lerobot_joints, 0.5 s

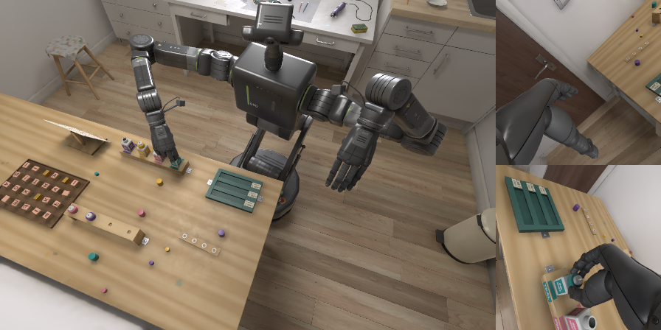R joints 117 71 -105 122 98 -52 -2, 437 -215 97, 0 0 -100, 62 79 0, 19, tips 15 29 124, 25 62 126, 6 63 125, -10 40 59, -21 40 54. L joints 154 79 -90 118 101 -104 40, 348 351 336, 0 0 -100, -100 0 0, 96, tips 15 12 123, 21 -106 124, 4 -106 125, -13 -107 122, -28 -104 102. Torso joints 191. Base. Camera 793 308 901, -48 -25 -84, -50 87 2
{"right_j1.pos": 117.0, "right_j2.pos": 70.7, "right_j3.pos": -105.3, "right_j4.pos": 121.8, "right_j5.pos": 97.5, "right_j6.pos": -51.7, "right_j7.pos": -2.3, "right_grip.pos": 20, "right_thumb_x.pos": 14.8, "right_thumb_y.pos": 28.7, "right_thumb_z.pos": 124.3, "right_index_x.pos": 24.6, "right_index_y.pos": 62.0, "right_index_z.pos": 126.0, "right_middle_x.pos": 6.0, "right_middle_y.pos": 62.8, "right_middle_z.pos": 124.8, "right_ring_x.pos": -10.0, "right_ring_y.pos": 40.0, "right_ring_z.pos": 59.3, "right_little_x.pos": -21.3, "right_little_y.pos": 39.8, "right_little_z.pos": 53.6, "left_j1.pos": 153.8, "left_j2.pos": 79.1, "left_j3.pos": -90.4, "left_j4.pos": 118.2, "left_j5.pos": 101.4, "left_j6.pos": -103.5, "left_j7.pos": 40.4, "left_grip.pos": 100, "left_thumb_x.pos": 15.0, "left_thumb_y.pos": 12.0, "left_thumb_z.pos": 123.1, "left_index_x.pos": 21.1, "left_index_y.pos": -105.7, "left_index_z.pos": 124.2, "left_middle_x.pos": 4.0, "left_middle_y.pos": -106.2, "left_middle_z.pos": 125.3, "left_ring_x.pos": -12.5, "left_ring_y.pos": -106.9, "left_ring_z.pos": 121.5, "left_little_x.pos": -28.1, "left_little_y.pos": -104.4, "left_little_z.pos": 102.2, "t1.pos": 190.7, "forward.pos": 0.0, "left.pos": 0.0, "turn_left.pos": 0.0}

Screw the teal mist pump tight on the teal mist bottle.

{"right_j1.pos": 118.0, "right_j2.pos": 63.8, "right_j3.pos": -105.0, "right_j4.pos": 134.7, "right_j5.pos": 62.1, "right_j6.pos": -73.7, "right_j7.pos": 74.6, "right_grip.pos": 4, "right_thumb_x.pos": 17.5, "right_thumb_y.pos": 46.9, "right_thumb_z.pos": 118.8, "right_index_x.pos": 22.4, "right_index_y.pos": 50.8, "right_index_z.pos": 122.4, "right_middle_x.pos": 5.7, "right_middle_y.pos": 55.2, "right_middle_z.pos": 121.7, "right_ring_x.pos": -10.0, "right_ring_y.pos": 41.1, "right_ring_z.pos": 57.2, "right_little_x.pos": -21.4, "right_little_y.pos": 41.0, "right_little_z.pos": 51.3, "left_j1.pos": 153.8, "left_j2.pos": 79.2, "left_j3.pos": -90.4, "left_j4.pos": 118.2, "left_j5.pos": 101.3, "left_j6.pos": -103.5, "left_j7.pos": 40.4, "left_grip.pos": 100, "left_thumb_x.pos": 15.1, "left_thumb_y.pos": 12.0, "left_thumb_z.pos": 123.1, "left_index_x.pos": 21.1, "left_index_y.pos": -105.7, "left_index_z.pos": 124.2, "left_middle_x.pos": 4.0, "left_middle_y.pos": -106.2, "left_middle_z.pos": 125.3, "left_ring_x.pos": -12.5, "left_ring_y.pos": -106.9, "left_ring_z.pos": 121.5, "left_little_x.pos": -28.1, "left_little_y.pos": -104.4, "left_little_z.pos": 102.2, "t1.pos": 190.9, "forward.pos": 0.0, "left.pos": -0.1, "turn_left.pos": 0.0}
